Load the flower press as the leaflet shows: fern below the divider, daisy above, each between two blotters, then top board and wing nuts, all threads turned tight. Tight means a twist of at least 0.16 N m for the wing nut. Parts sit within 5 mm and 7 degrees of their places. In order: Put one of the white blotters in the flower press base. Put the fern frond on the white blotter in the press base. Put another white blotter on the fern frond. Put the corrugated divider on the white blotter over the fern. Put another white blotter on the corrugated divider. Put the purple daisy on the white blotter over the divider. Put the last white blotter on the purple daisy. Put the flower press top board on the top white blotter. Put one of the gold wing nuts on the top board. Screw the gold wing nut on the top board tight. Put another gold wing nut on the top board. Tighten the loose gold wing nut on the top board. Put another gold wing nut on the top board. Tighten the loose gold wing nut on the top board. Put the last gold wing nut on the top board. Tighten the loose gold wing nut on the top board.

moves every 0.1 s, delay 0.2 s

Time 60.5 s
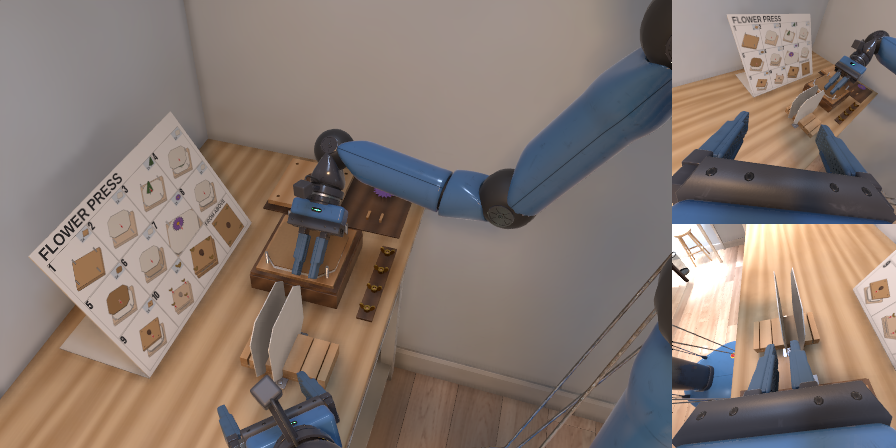C544 R487710435476565427405500531020e571669440 L478675355462550578590500545094e574678319

R500500499
R499504496
R497507492
R496510488
R496512486
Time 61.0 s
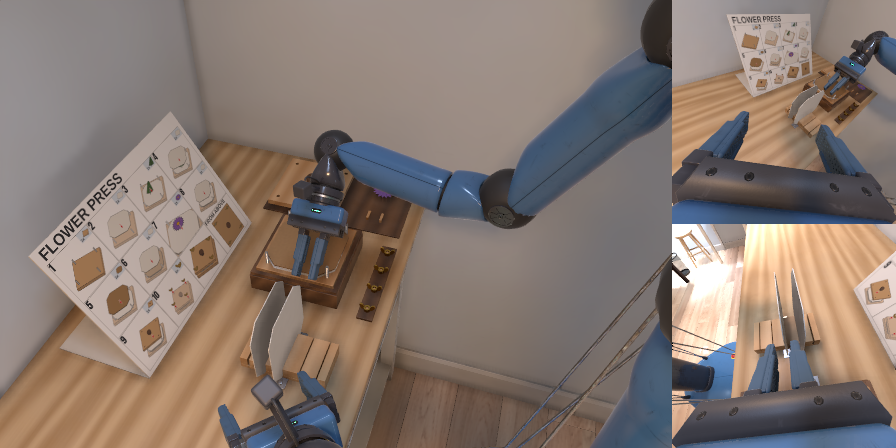C544 R487711434476564427405500531020e571669440 L479675355462550578590500545094e574678319

R496511488
R497507491
R498503496
R500501499
hold
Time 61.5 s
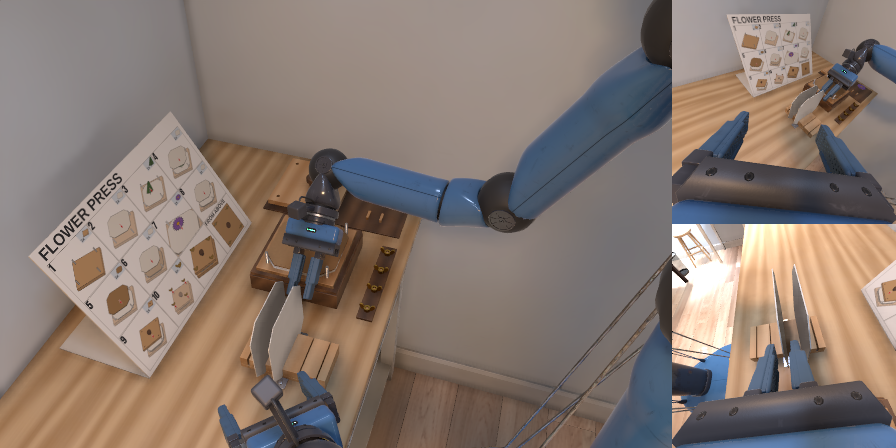C544 R484716428476564427405500531020e570669438 L479675355462550578590500545094e574678319

R501500500500500500480
hold
hold
hold
hold
hold
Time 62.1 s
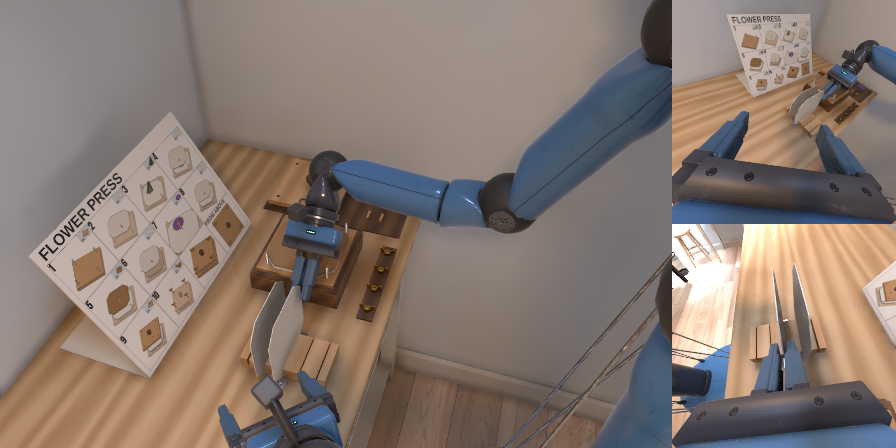C544 R485717428476564427405500531003e571669437 L479675355462550578590500545094e574678319

hold
hold
R499490500
R500478500
R503467501501500504500
R506459502502500508500
